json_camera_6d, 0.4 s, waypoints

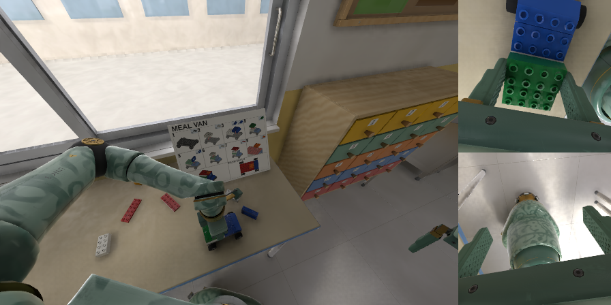R 474 260 323, -4 80 60, 47 55 -69, 110. L -42 249 516, 2 70 71, 36 66 -66, 62. Base. Camera 615, 0 -70 -72
{"right": {"position": [0.474, 0.260, 0.323], "rotation": [0.882, -0.257, 0.395, 0.470, 0.546, -0.694], "gripper": 0.110}, "left": {"position": [-0.042, 0.249, 0.516], "rotation": [0.934, -0.269, 0.234, 0.356, 0.660, -0.662], "gripper": 0.062}, "base": [0.000, 0.000, 0.000]}

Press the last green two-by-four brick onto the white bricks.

{"right": {"position": [0.474, 0.260, 0.323], "rotation": [0.882, -0.257, 0.395, 0.470, 0.545, -0.694], "gripper": 0.110}, "left": {"position": [-0.044, 0.260, 0.526], "rotation": [0.934, -0.267, 0.238, 0.357, 0.657, -0.664], "gripper": 0.052}, "base": [0.000, 0.000, 0.000]}
